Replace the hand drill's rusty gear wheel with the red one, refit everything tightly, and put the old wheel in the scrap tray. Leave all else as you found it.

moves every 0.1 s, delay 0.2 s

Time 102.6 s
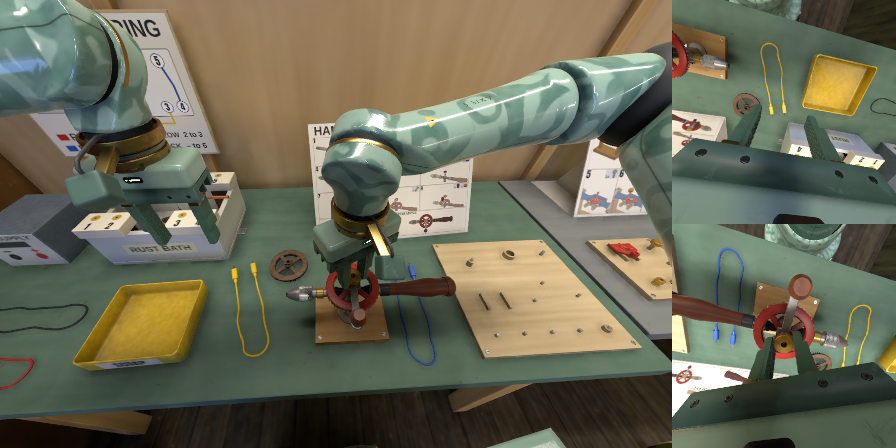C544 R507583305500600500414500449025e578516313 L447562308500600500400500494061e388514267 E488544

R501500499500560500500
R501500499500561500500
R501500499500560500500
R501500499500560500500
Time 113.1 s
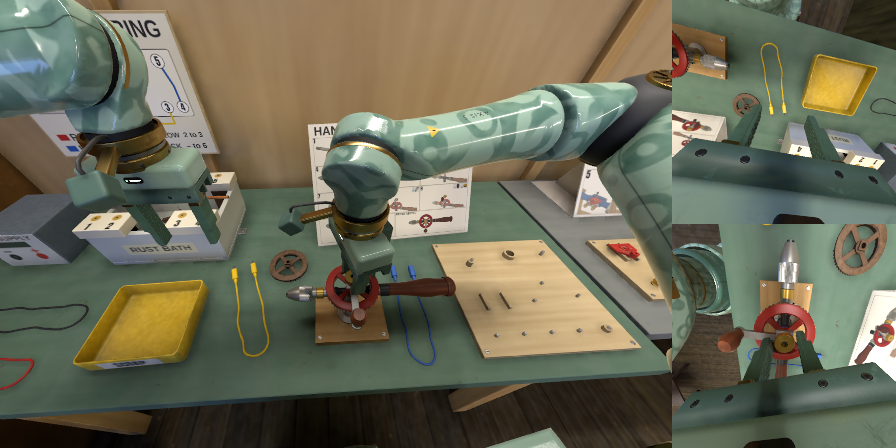C544 R508583305500600500456500590034e579522315 L447562308500600500400500494061e388514267 E488544

R500500500500439500500
R500500500500440500500
R500499499500440500500
R501499499500444500500
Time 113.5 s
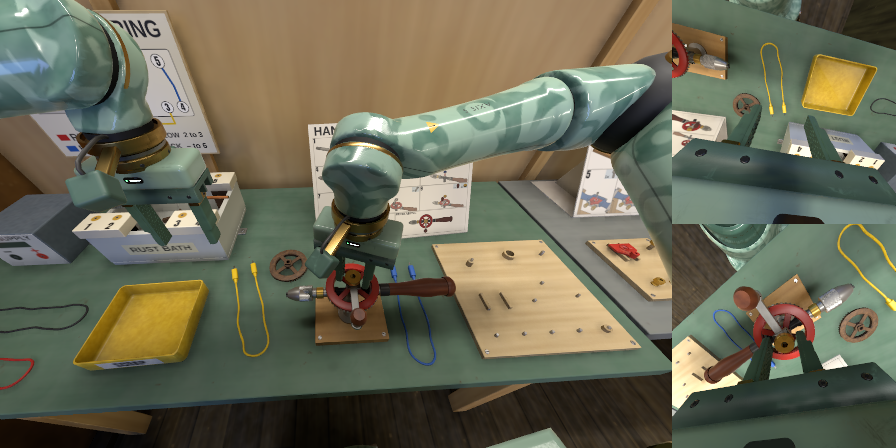C544 R507583305500600500402500521034e579518314 L447562308500600500400500494061e388514267 E488544

R500500500500465500500
R500500500500488500484
hold
R500499499500505500500
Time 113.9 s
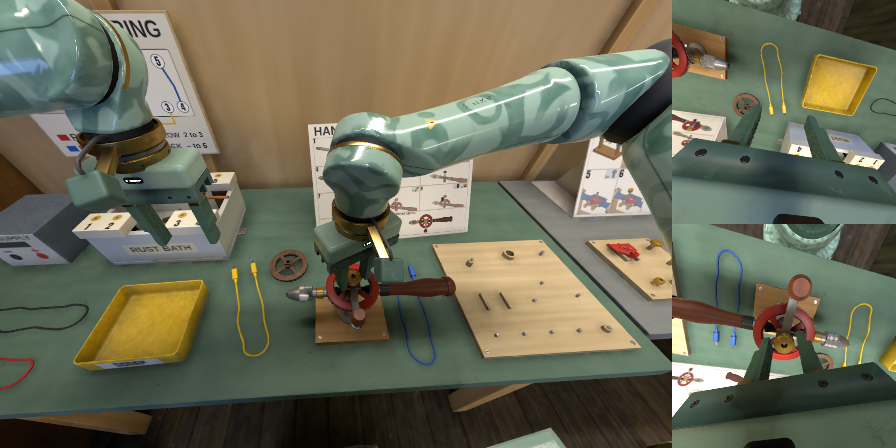C544 R508583305500600500414500449034e578515313 L447562308500600500400500494061e388514267 E488544

R500499499500526500500
R500499499500548500500
R500499500500558500490
R501499500500560500500
